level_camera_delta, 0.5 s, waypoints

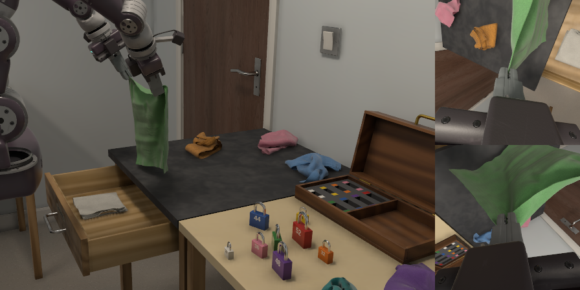R -148 260 1233, 17 82 54, -46 -42 78, 3. L -258 260 1430, 46 86 20, -76 50 -42, 2. Base. Camera 1363, 1 31 95, 100 -2 0

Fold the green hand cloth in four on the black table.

R466531483496497502502 L477503487503500501502 B500500500
